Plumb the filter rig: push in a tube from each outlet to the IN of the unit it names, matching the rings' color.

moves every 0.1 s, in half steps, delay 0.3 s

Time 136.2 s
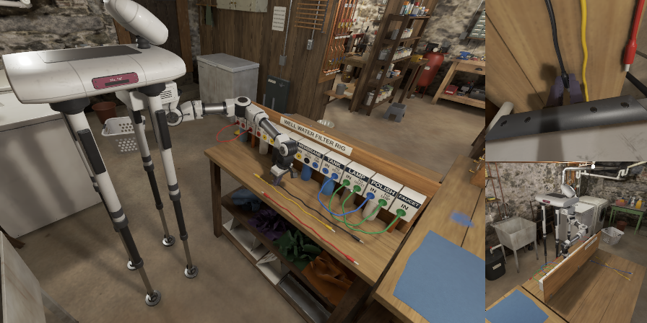C536 R553692470491599511426501433012e507618536

hold
R500474496500502502500
R502438494500508502500
R506402494498520498500
R504388494496536498500e494450506
R504384498496550498500e492450508
R504384502496558498500
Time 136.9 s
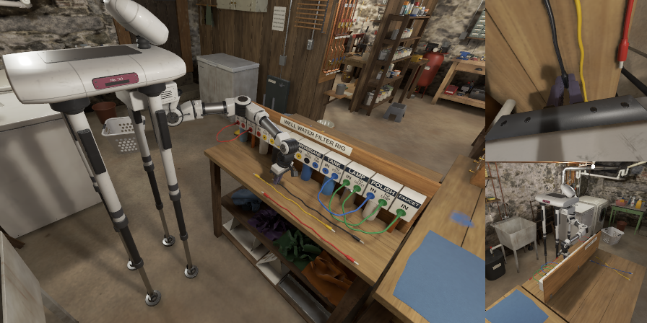C536 R553687469490599511424500434011e507616535

R502382502496562498500
R502382500496564498500
R502384500496564500500
R502384502494564500500
R500384502494564500500
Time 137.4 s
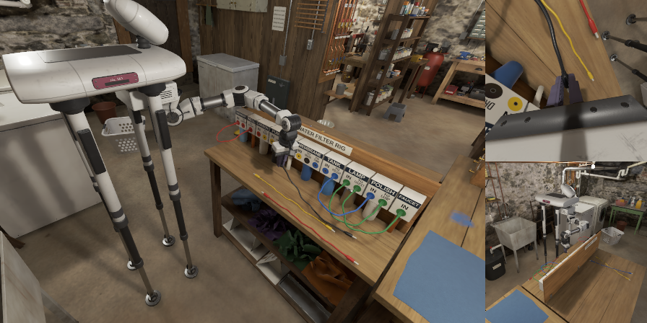C536 R554658469497599511404500471011e505602537

R500384500496564502500
R500384500496564502500
R500384502496564502500
R495386510494568502500
R493388522494572500500
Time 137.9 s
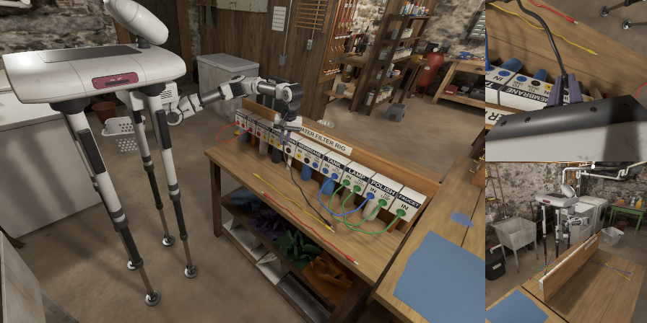C536 R554628469502600506404500527011e501590537

R488398539484574491500
R483408555475576483500
R477428579477572479500
R473450595487568477500
R468474604499560482500
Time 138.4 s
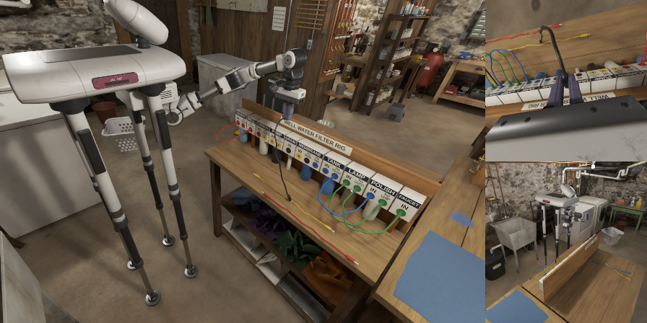C536 R553600473504600498436504577011e497581536

R468490608505552486500e453514589
R466500612511546491500e443506585
R466506612513544491500e441506579
R470512610514546495500e440500569
R480524597518546499500e453506551
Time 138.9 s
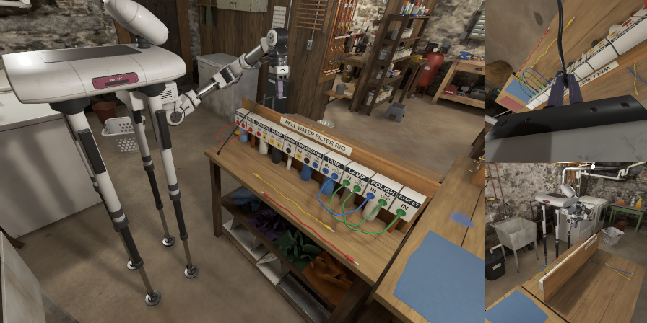C536 R546588496515597483489519598011e487583561

R507540544520534509500e496502506
R535554488519518517500e540504460
R553560449517504521500
R555560441515498517500
R557560443510492509500
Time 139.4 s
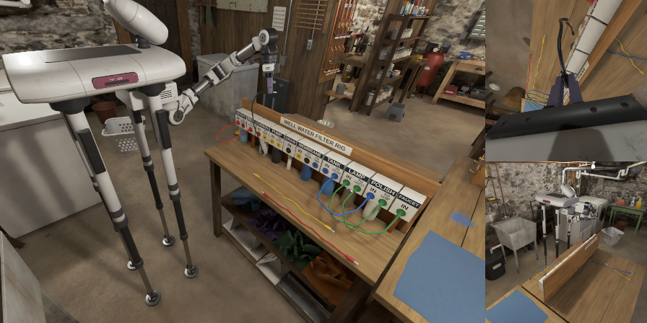C536 R540593520512599490526507596011e476585576

R561564443504486502500
R567570446500480500500
R569574448500476500500
R567578448500470498500
R563580444500462496500
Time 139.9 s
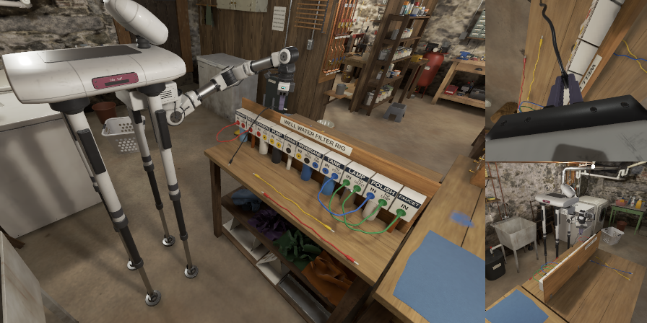C536 R553607508500600500524500597011e491587559

R552582433498452492500
R538580424501444490500
R523578417503436488500
R513574413503432488500
R507572416505436488500
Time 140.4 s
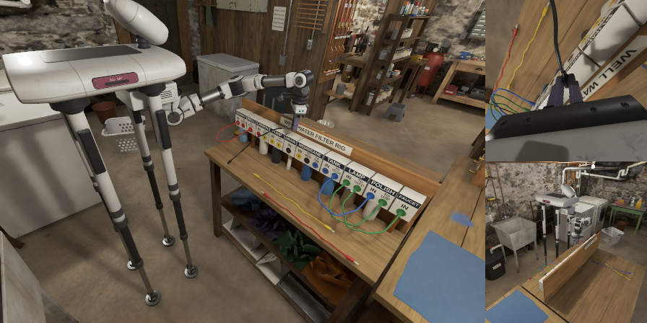C536 R570628492502600501494499600011e500595545

R506572426505444488500
R511570451504460492500
R516566473502476496500
R521558491500490498500
R518548497
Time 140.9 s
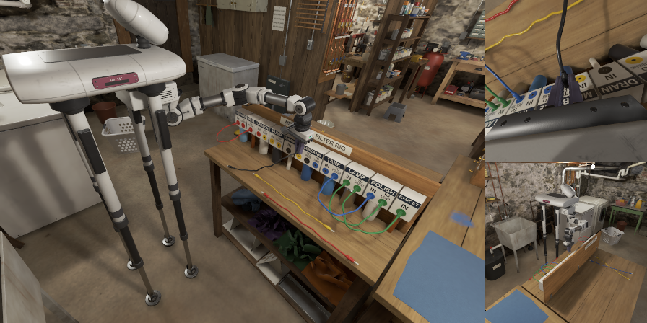C536 R574647472510599508443499582011e506601532

R512530501
hold
hold
hold
hold
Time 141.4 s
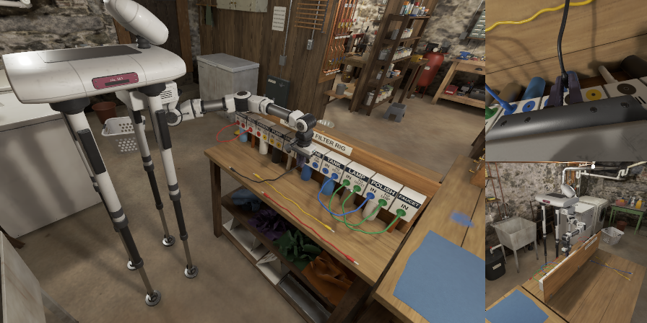C536 R578660469511599510435500576011e508607527

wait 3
R506496506498498502500
R513492513498498504500
R515494515498498504500
R511498511
R512500509
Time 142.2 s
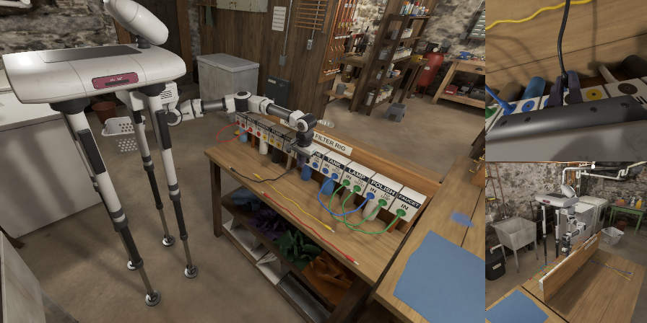C536 R579660469511599509434500575011e508608527

R511500511
R513500513
R513500513
R510500509
R506500506502500498500
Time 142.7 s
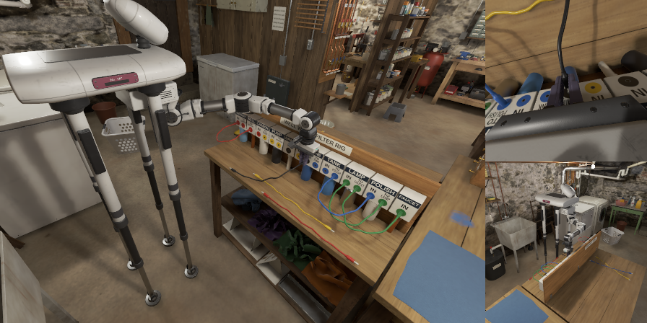C536 R582659472509599509434500575011e508608526

hold
hold
R510500509
R513500513
R515500517502498496500
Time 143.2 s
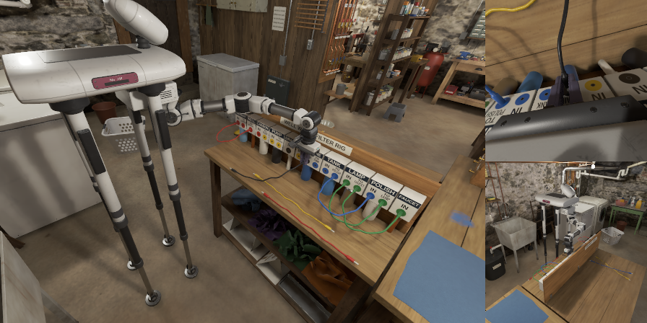C536 R583659473509599509434499575011e508608525

R515500519
R519500523
R523500525504500494500
R524500529
R528500532
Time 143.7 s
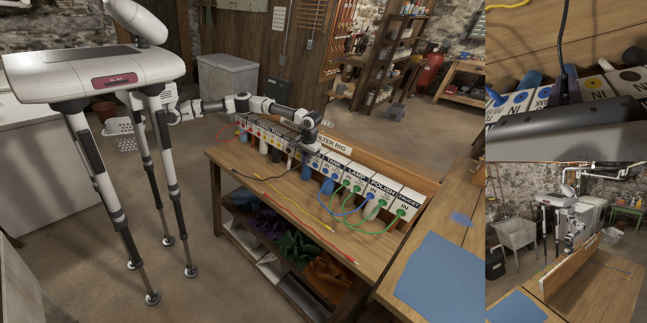C536 R584659474509599509434500575011e508608525

hold
hold
R517502521
R511502515502496496500
R504500506500496498500
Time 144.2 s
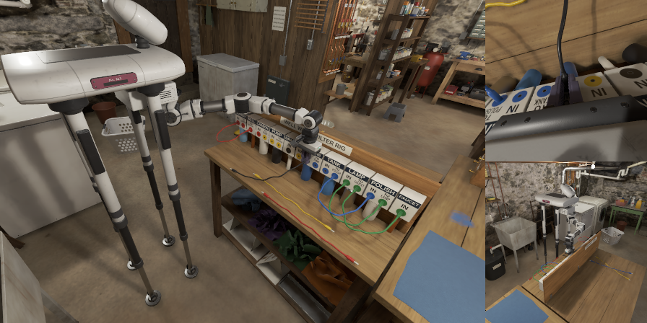C536 R585659475509599509435499576011e508608524

R498500500500498500500
R496500498
hold
hold
R498500502500500502513
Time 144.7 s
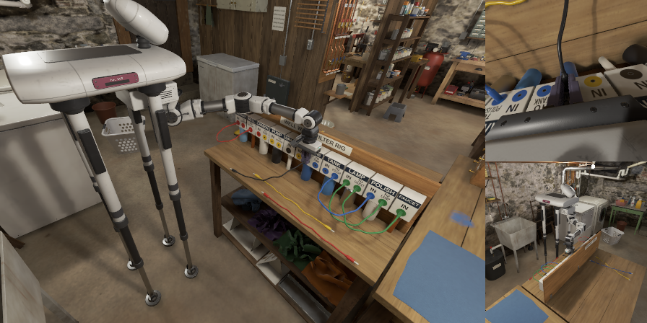C536 R585659475510599508434500575011e508608525

R500500502
hold
hold
hold
hold
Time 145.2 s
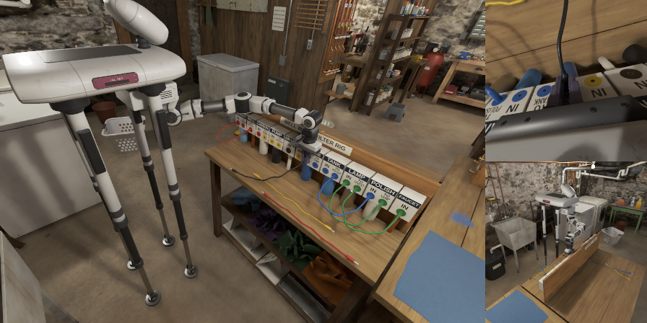C536 R585659475509599509434500575016e508608525

hold
R484476495500494500500
R466454492500486500524
R434456498500466500500
R407482507500444500500
R391506518500430500500
R389518522500428500500
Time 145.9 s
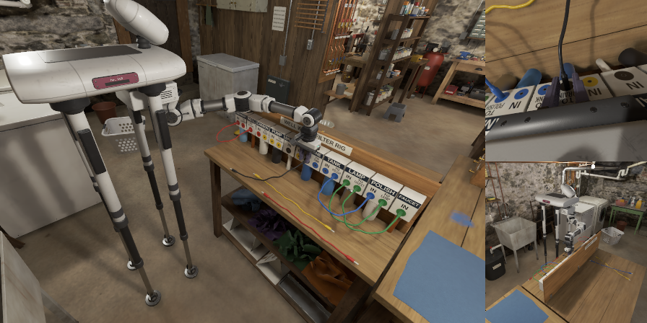C536 R582655474509599509431500572024e507606526

R387522522500426502500e480504569
R387522520502426502500
R387522520502424502500
R389522522502424502500
R389522522500426504500
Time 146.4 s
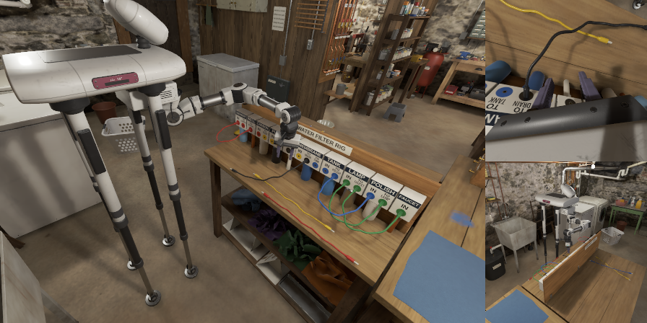C536 R557656477504599513403501525048e503602544

R389522522500426504500
R387522520500426502500
R389524518502426502500
R403536517500436502500
R423548516500450504500
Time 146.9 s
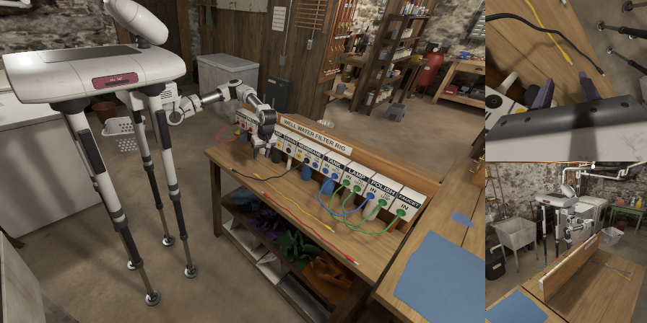C536 R529661483495599513407500462048e496602558

R451556511500470502500
R474552507
R490534503
R498512502500500502500
hold
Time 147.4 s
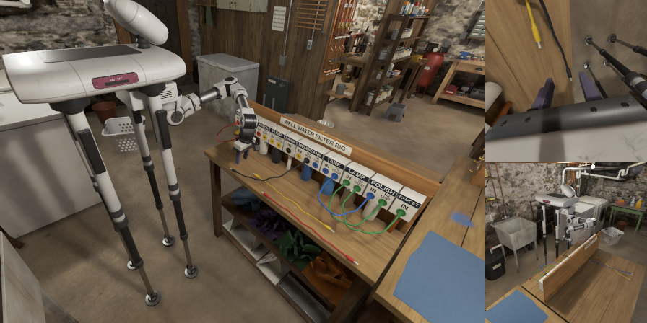C536 R508670487489599510435500424048e490603568

R500500498
hold
hold
hold
R487522513500498500476
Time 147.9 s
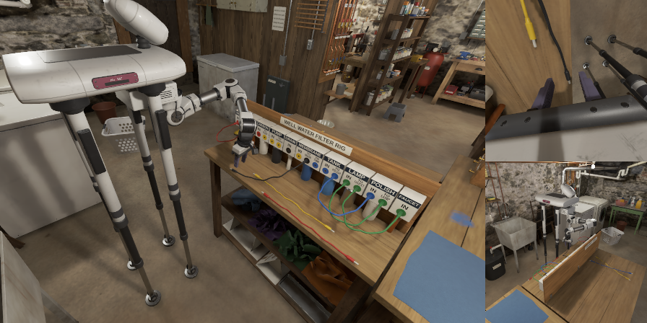C536 R506675487488599509437500423048e490605569

R473544524
R468558526
R477558519
R485554511
R492544506e500528508
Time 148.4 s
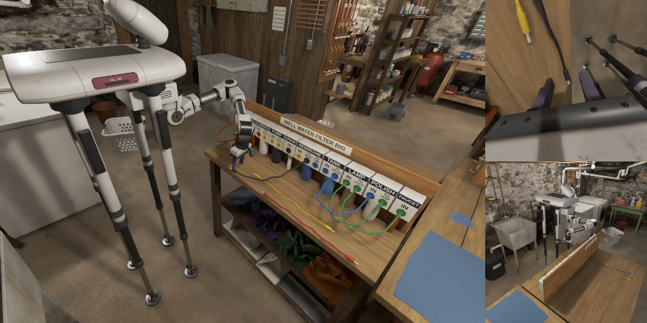C536 R503681490488599509437500422045e489607571

R496526502
hold
hold
R500498500500500498476
hold
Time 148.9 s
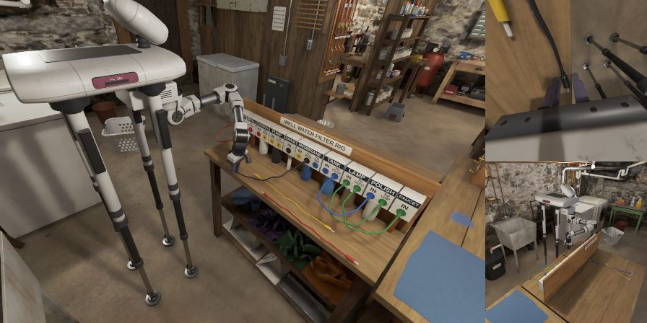C536 R500692492488599509437500422024e488613573

hold
hold
hold
hold
hold
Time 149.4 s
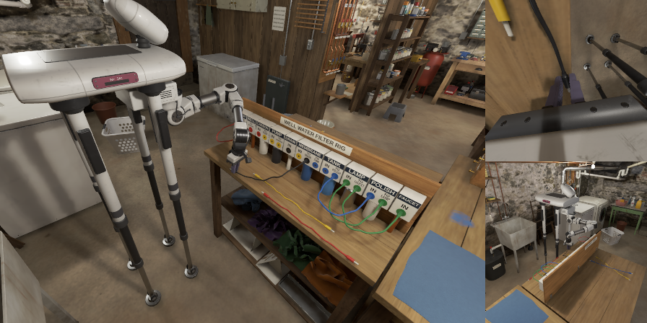C536 R500691492489599509437500422012e488613573

hold
R508470498500504500500
R520442495500512500500
R546426495500534500500
R568432494500556500500
R585444493500572500500
R589458493500580500500
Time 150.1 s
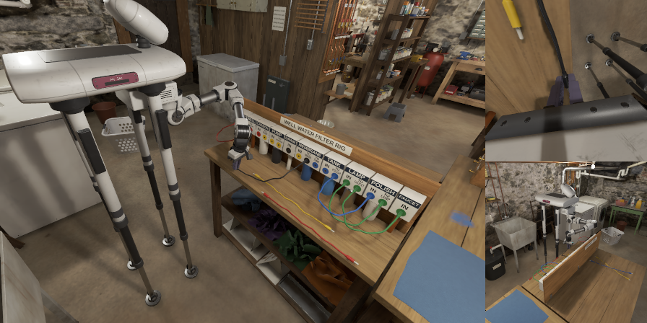C536 R502684492489599510433500426011e488610573

R589464493500582498500
R590464495500582498500
R591464493500584498500
R591464493500584500500
R591462493498584498500
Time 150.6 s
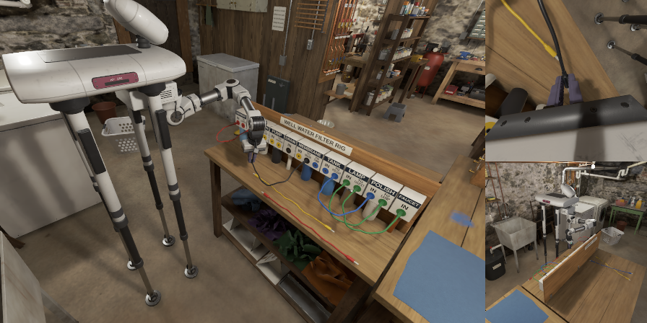C536 R524671490497599514402500481011e492605566

R591462493498582498500
R590466495500580498500
R588470497500576498500
R574484508500554498500
R553498519500528498500
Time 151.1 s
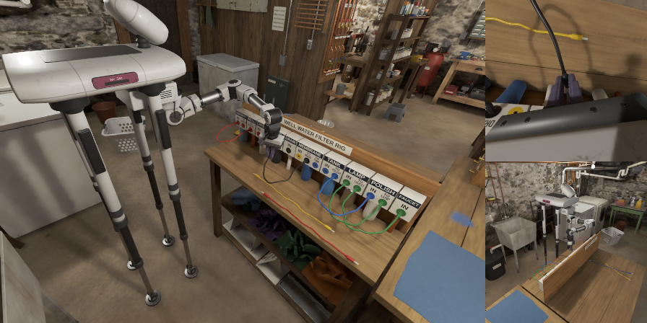C536 R546662488507599512414500550011e496603560

R529504518
R510502509500502500500
hold
hold
R500500500
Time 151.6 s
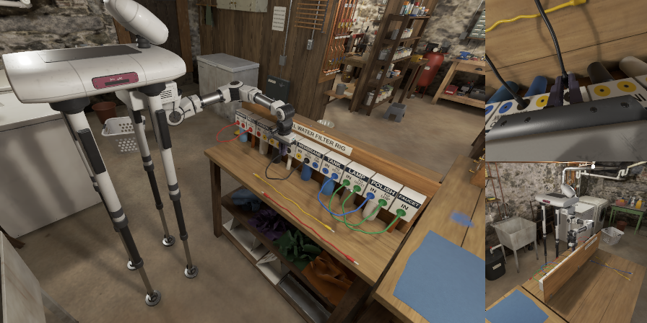C536 R560659491511599510434500575011e498604557

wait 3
R506500504
R513502511
R517502513
R515502513
R513500513
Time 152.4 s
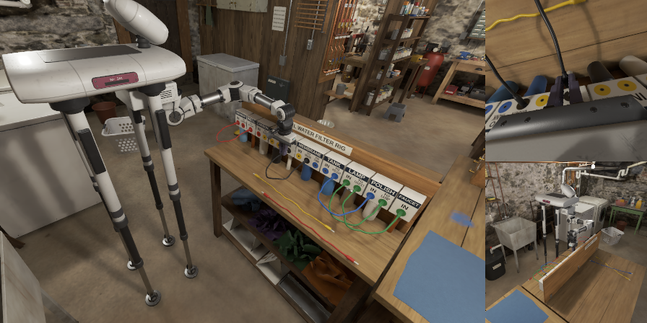C536 R561659491511599510434500575011e498604557

R515500515502500498500
hold
hold
hold
hold
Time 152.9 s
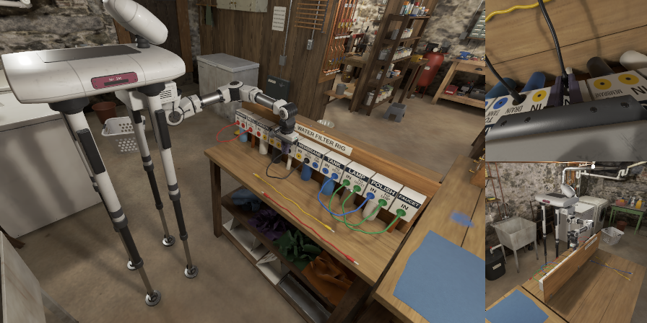C536 R564659494511599510434500575011e498604556

R508502508
R511500513
R515500517502500498500
R519502519
R521502523504498494500
R525502525504498492500
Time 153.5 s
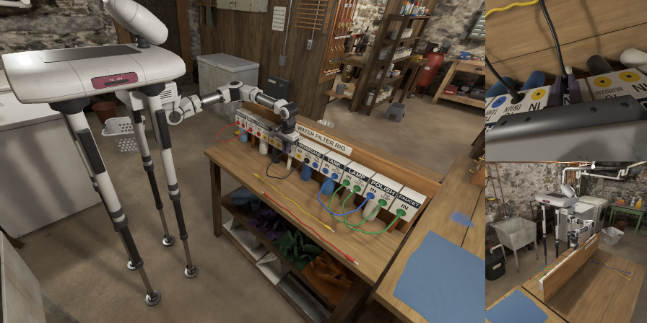C536 R564659495511599510434500575011e498604556

R524502527
R526502530
hold
hold
hold
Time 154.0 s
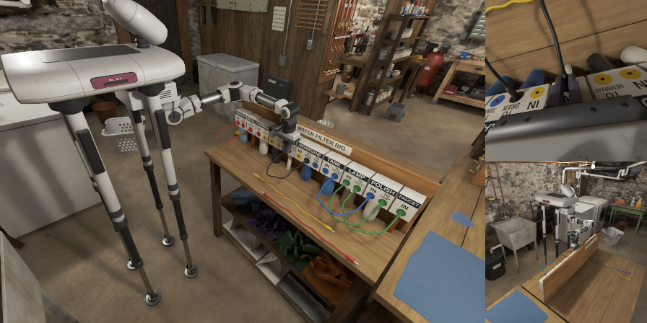C536 R566659496510599509435500576011e498605556

hold
R519502521
R511502515504498494500
R504500506502498496500
R498500500502498498500
R498500498
hold
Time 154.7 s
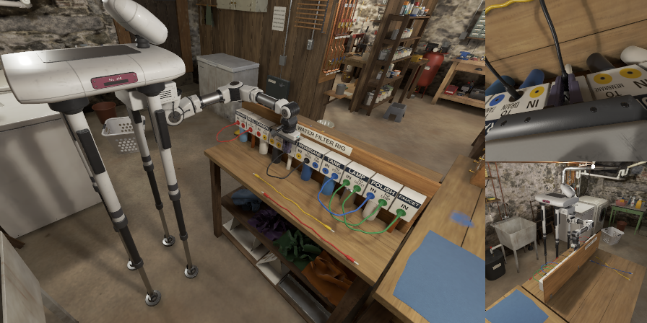C536 R566659496510599509435500576011e498605557

hold
R498500502500500500513
R500500502
hold
hold
hold
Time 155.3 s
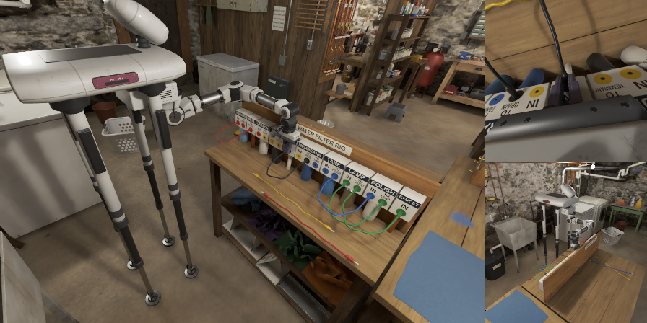C536 R566659496511599510434500575011e498604557

hold
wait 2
R490474491500494500500
R479452481500486500524
R462450468500464500500e501476486
R450468463500442502500
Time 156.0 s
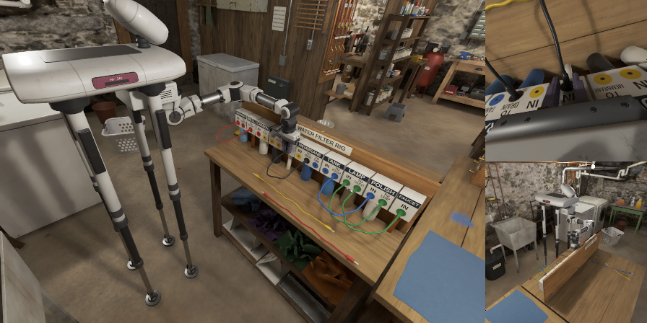C536 R566659496511599510434500575024e498604557

R446492463500428502500
R450508469500422500500
R449524475500422500500
R447532481500422502500
R447536483500422502500
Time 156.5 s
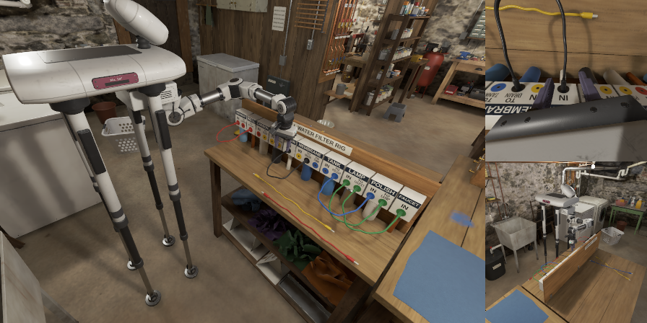C536 R556650489507599513412500547048e498599553

R447536483500422502500
R447534481500422502500
R447536481500422502500
R453548485502432500500
R460558492500444500500
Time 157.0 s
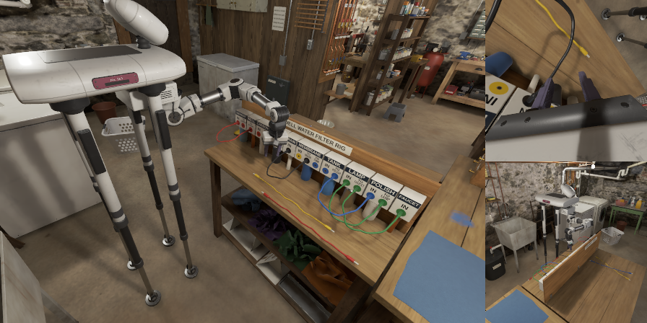C536 R543658483497599514402500481048e499600553

R474562499500466500500
R486554501500484500500
R494532502
hold
hold
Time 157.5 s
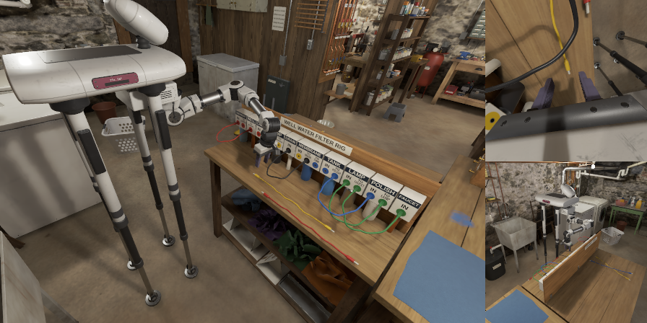C536 R533671480490599511424500434048e499603555

R500500500
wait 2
R498526504500500502476
R494552508
R493568510498502500500
R494564508
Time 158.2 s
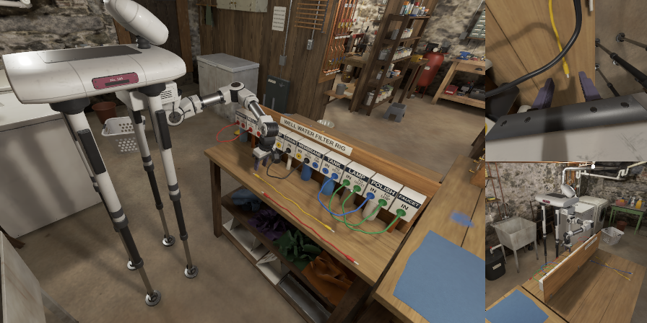C536 R532675481490599511426500433048e499605555

R494554506
R494542506
R498524504
hold
R500500500
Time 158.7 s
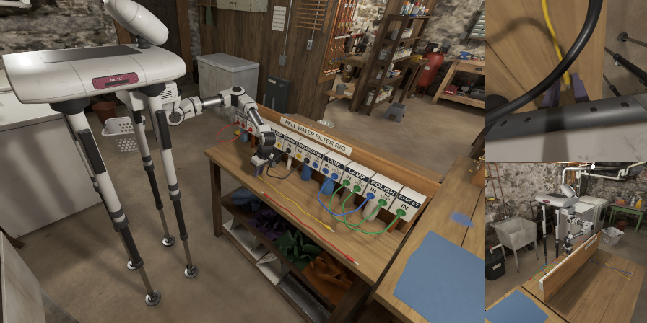C536 R530689483490599511425500434024e499612557

R500500500500500500476
hold
hold
hold
hold
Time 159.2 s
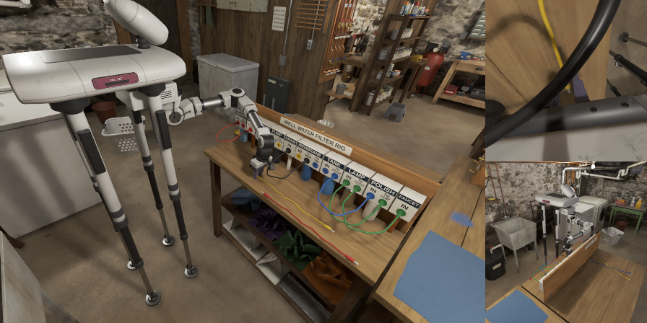C536 R530692483490599511425500434021e499614557

hold
R502468496500502500500
R504432494500506500500
R506400494500516500500
R506390496498526500500
R504384498498536498500e488452505
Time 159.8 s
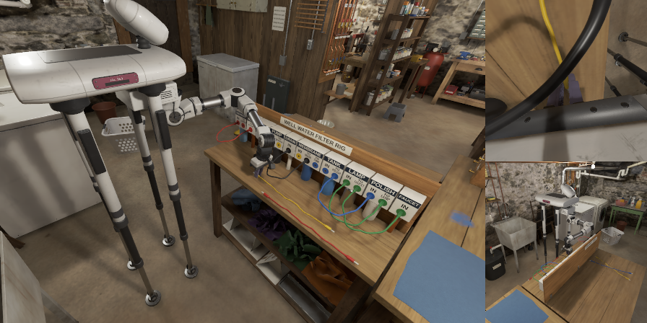C536 R530688483490599511424500435011e499613557

R502382500496542498500
R502382502496546498500
R502382502496546498500
R502384502496546498500
R500384500496546500500
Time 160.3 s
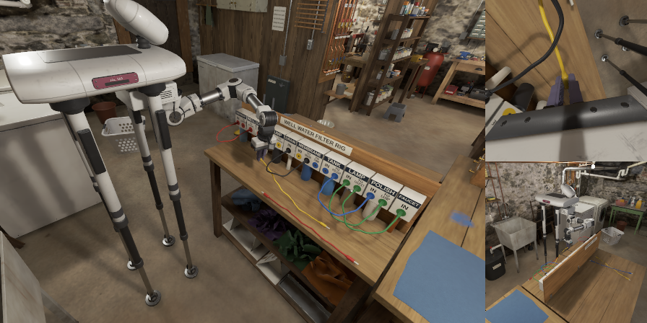C536 R531663482494599511411500454011e496601558

R500384500496546500500
R500384500496546500500
R502382500496546500500
R502384500496546500500
R502384500494548498500
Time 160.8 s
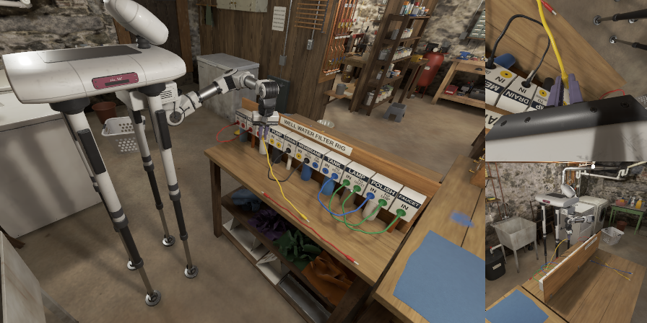C536 R531630482500600508400500497011e493589558

R502384500490548495500
R502382496477546485500
R505382490463546476500
R507380490458546468500
R509382484458546466500
